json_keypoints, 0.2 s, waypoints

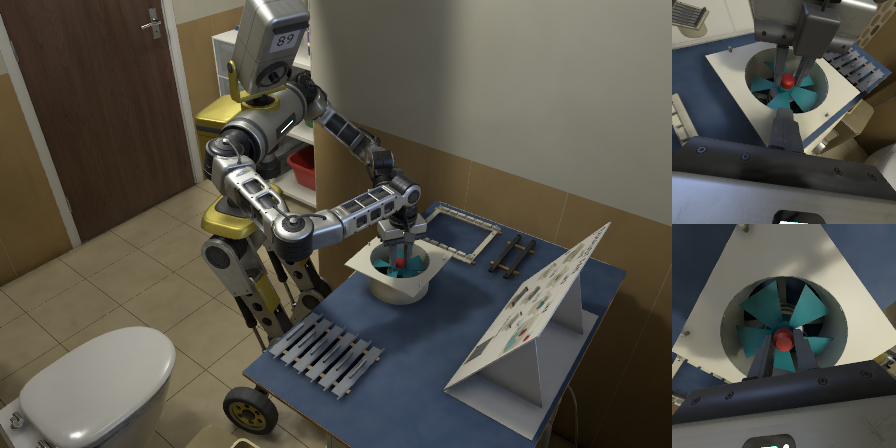R 479 -150 922, 0 0 -100, -78 -62 0, 27. L 436 -68 944, 38 -73 -56, -89 -46 0, 0. Base. Camera 722 -1214 1810, -30 76 -58, 94 35 -1
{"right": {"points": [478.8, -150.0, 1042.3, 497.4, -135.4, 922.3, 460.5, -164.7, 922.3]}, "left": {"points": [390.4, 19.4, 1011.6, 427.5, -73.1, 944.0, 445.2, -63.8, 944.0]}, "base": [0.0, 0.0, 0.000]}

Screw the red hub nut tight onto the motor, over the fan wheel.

{"right": {"points": [478.8, -150.0, 1043.0, 495.5, -137.2, 923.0, 462.3, -163.0, 922.9]}, "left": {"points": [389.7, 20.0, 1009.0, 426.2, -71.8, 940.1, 443.9, -62.5, 939.9]}}
